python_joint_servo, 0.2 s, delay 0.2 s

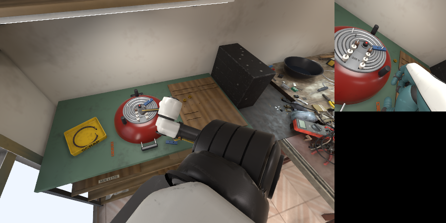R joints -22 37 134 0 -90 66, 316 -383 162, 0 0 -100, 71 -71 0, 17, tips 17 25 107, 17 69 108, 6 44 74, -10 41 66, -21 40 59. Torso joints 455. Base. Head -51 51. Camera 37 -65 732, 40 -49 -78, -78 -63 0
arm.servo_j([-0.378, 0.644, 2.343, 0.007, -1.578, 1.149])
arm.gripper.move(0.017)
arm.move_thumb(0.017, 0.025, 0.107)
arm.move_index(0.017, 0.069, 0.108)
arm.move_middle(0.006, 0.044, 0.074)
arm.move_ring(-0.010, 0.041, 0.066)
arm.move_little(-0.021, 0.040, 0.059)
torso.move(0.455)
base.move(0.000, 0.000, 0.000)
head.move(-0.890, 0.888)

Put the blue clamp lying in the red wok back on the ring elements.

arm.servo_j([-0.472, 0.292, 2.180, -0.321, -1.403, 1.133])
arm.move_thumb(0.017, 0.024, 0.106)
arm.move_ring(-0.010, 0.041, 0.065)
